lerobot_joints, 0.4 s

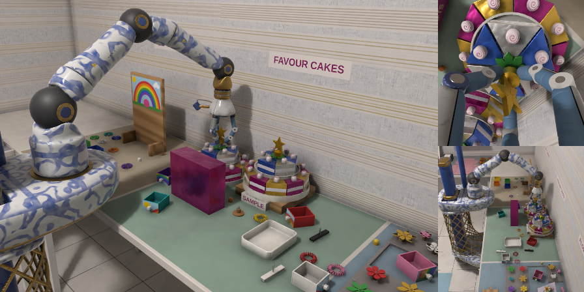R joints -8 49 -24 77 19 60 -25, 608 -70 919, -4 -2 -100, 99 12 -4, 21, tips 0 -20 146, 15 8 145, -16 8 145. Torso joints 557. Base. Camera -321 -969 1391, 67 65 -36, 70 -71 2
{"j1.pos": -7.9, "j2.pos": 49.4, "j3.pos": -24.1, "j4.pos": 76.6, "j5.pos": 19.0, "j6.pos": 60.0, "j7.pos": -25.5, "grip.pos": 15, "thumb_x.pos": 0.0, "thumb_y.pos": -20.0, "thumb_z.pos": 145.9, "index_x.pos": 15.5, "index_y.pos": 8.3, "index_z.pos": 145.2, "middle_x.pos": -16.1, "middle_y.pos": 7.8, "middle_z.pos": 145.3, "t1.pos": 556.9, "forward.pos": 0.0, "left.pos": 0.0, "turn_left.pos": 0.0}

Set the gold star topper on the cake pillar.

{"j1.pos": -7.5, "j2.pos": 49.7, "j3.pos": -23.8, "j4.pos": 76.7, "j5.pos": 19.3, "j6.pos": 59.6, "j7.pos": -25.8, "grip.pos": 4, "thumb_x.pos": 0.0, "thumb_y.pos": -6.6, "thumb_z.pos": 139.8, "index_x.pos": 3.4, "index_y.pos": -1.5, "index_z.pos": 138.2, "middle_x.pos": -3.9, "middle_y.pos": -1.5, "middle_z.pos": 138.3, "t1.pos": 557.0, "forward.pos": 0.0, "left.pos": 0.2, "turn_left.pos": 0.0}
